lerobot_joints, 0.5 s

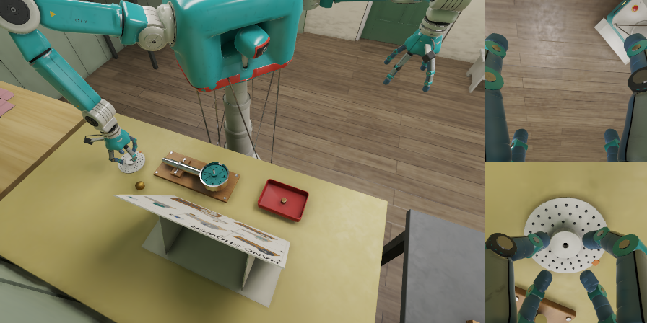R joints -15 118 -50 132 64 -24 -78, 131 -510 49, -2 2 -100, -51 86 2, 46, tips 0 -30 123, 30 0 123, 0 30 123, -30 0 123. L joints 75 70 -51 95 -83 106 -47, 466 348 326, -1 0 -100, 0 -100 0, 126, tips 0 73 123, 73 0 123, 0 -73 123, -73 0 123. Torso joints 541. Base. Camera 846 -366 792, -54 24 -81, 44 90 -2
{"right_j1.pos": -15.3, "right_j2.pos": 118.4, "right_j3.pos": -49.8, "right_j4.pos": 132.0, "right_j5.pos": 64.2, "right_j6.pos": -23.5, "right_j7.pos": -77.7, "right_grip.pos": 37, "right_thumb_x.pos": 0.0, "right_thumb_y.pos": -29.7, "right_thumb_z.pos": 123.0, "right_index_x.pos": 29.7, "right_index_y.pos": 0.0, "right_index_z.pos": 123.1, "right_middle_x.pos": 0.0, "right_middle_y.pos": 29.8, "right_middle_z.pos": 122.8, "right_ring_x.pos": -29.9, "right_ring_y.pos": 0.0, "right_ring_z.pos": 122.9, "left_j1.pos": 75.3, "left_j2.pos": 70.2, "left_j3.pos": -51.4, "left_j4.pos": 95.3, "left_j5.pos": -83.0, "left_j6.pos": 106.1, "left_j7.pos": -47.1, "left_grip.pos": 100, "left_thumb_x.pos": 0.0, "left_thumb_y.pos": 72.7, "left_thumb_z.pos": 123.1, "left_index_x.pos": 72.8, "left_index_y.pos": 0.0, "left_index_z.pos": 123.1, "left_middle_x.pos": 0.0, "left_middle_y.pos": -72.8, "left_middle_z.pos": 123.1, "left_ring_x.pos": -72.8, "left_ring_y.pos": 0.0, "left_ring_z.pos": 123.1, "t1.pos": 540.7, "forward.pos": 0.0, "left.pos": 0.0, "turn_left.pos": 0.0}

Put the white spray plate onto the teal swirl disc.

{"right_j1.pos": -15.7, "right_j2.pos": 111.5, "right_j3.pos": -49.0, "right_j4.pos": 127.7, "right_j5.pos": 65.0, "right_j6.pos": -26.3, "right_j7.pos": -80.5, "right_grip.pos": 27, "right_thumb_x.pos": 0.0, "right_thumb_y.pos": -21.6, "right_thumb_z.pos": 123.0, "right_index_x.pos": 22.1, "right_index_y.pos": 0.0, "right_index_z.pos": 123.1, "right_middle_x.pos": 0.0, "right_middle_y.pos": 23.8, "right_middle_z.pos": 122.8, "right_ring_x.pos": -23.5, "right_ring_y.pos": 0.0, "right_ring_z.pos": 122.9, "left_j1.pos": 75.3, "left_j2.pos": 70.2, "left_j3.pos": -51.4, "left_j4.pos": 95.4, "left_j5.pos": -83.0, "left_j6.pos": 106.1, "left_j7.pos": -47.1, "left_grip.pos": 100, "left_thumb_x.pos": 0.0, "left_thumb_y.pos": 72.7, "left_thumb_z.pos": 123.1, "left_index_x.pos": 72.8, "left_index_y.pos": 0.0, "left_index_z.pos": 123.1, "left_middle_x.pos": 0.0, "left_middle_y.pos": -72.8, "left_middle_z.pos": 123.1, "left_ring_x.pos": -72.8, "left_ring_y.pos": 0.0, "left_ring_z.pos": 123.1, "t1.pos": 540.7, "forward.pos": 0.0, "left.pos": 0.0, "turn_left.pos": 0.0}
